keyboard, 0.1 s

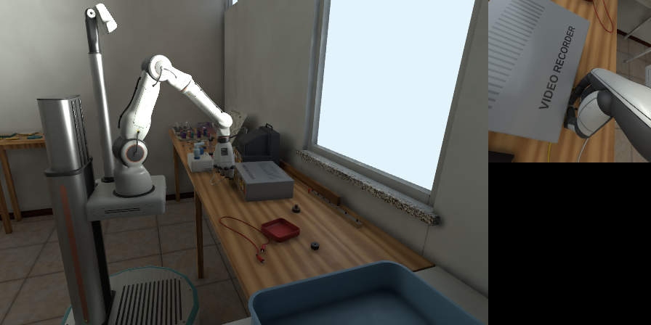R -57 521 1430, 10 89 44, 2 44 -90, 0, tips 20 54 153, 26 79 156, 9 64 89, -14 61 79, -31 59 72. Base. Camera 1358, 1 30 96, 100 -2 0

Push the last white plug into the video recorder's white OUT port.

> d2 e1 l1
